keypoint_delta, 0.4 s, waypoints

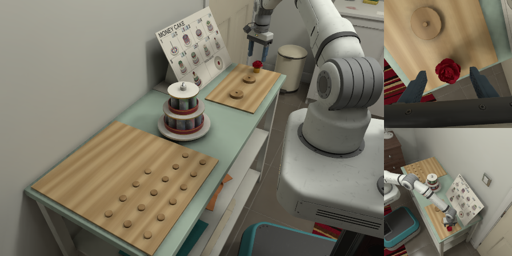R 305 603 1308, -1 100 -1, -63 0 77, 70. Base. Camera 1447, 0 62 79, 100 0 0

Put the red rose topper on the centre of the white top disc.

R513506517502501501500500500 B500500500
